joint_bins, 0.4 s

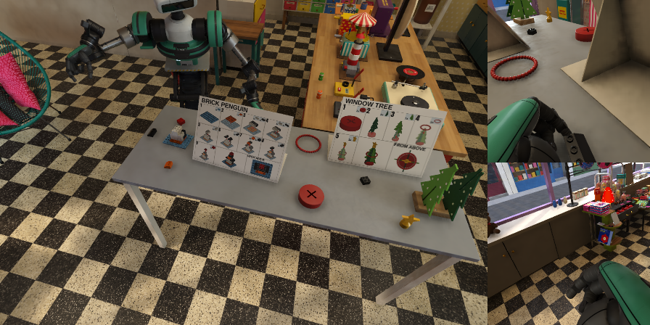R joints 78 58 -34 110 -143 98 -71, 609 -348 335, 68 24 -70, 34 -94 0, 29, tips 15 16 124, 15 77 125, 7 43 74, -10 40 66, -21 39 60. L joints 22 41 -2 102 21 -66 74, 610 391 20, 43 -32 -84, -61 -79 -1, 26, tips 15 -17 125, 15 -73 125, 6 -44 67, -10 -40 60, -20 -37 55. Torso joints 191. Base. Camera 1633 281 929, -65 4 -75, 5 100 1

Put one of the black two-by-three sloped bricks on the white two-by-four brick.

128 128 128 128 128 128 128 77 128 128 128 128 128 128 128 128 128 128 128 128 128 128 128 134 131 130 134 133 116 127 30 128 128 128 128 128 128 128 128 128 128 128 128 128 128 128 128 128 128 128
